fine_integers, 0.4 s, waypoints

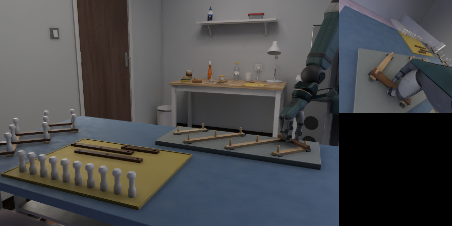R -27 -479 821, 13 -1 -99, -39 -92 -4, 8, tips 16 30 124, 16 62 125, 7 44 66. Base. Camera 388 -1433 1127, -72 66 -22, 68 73 -1
-2654,-47898,82095,-30533,6277,-2095,801,1607,3015,12437,1576,6214,12464,661,4417,6610,0,0,0

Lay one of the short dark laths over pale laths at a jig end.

-2672,-47881,82109,-30534,6300,-2065,1586,1582,2467,12446,1579,6767,12483,657,4421,6604,-3,0,2
